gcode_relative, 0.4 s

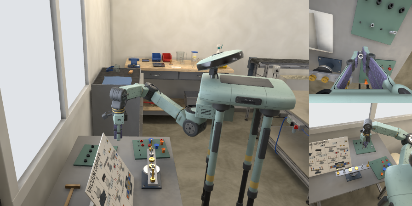R 624 225 166, 2 0 -100, 44 -90 1, 11. Base. Camera 183 1428 860, 19 -91 -36, -98 -21 4

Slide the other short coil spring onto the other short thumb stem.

G91 G1 X-100.9 Y17.6 Z24.9 A0.0 B0.0 C0.0 S0.0
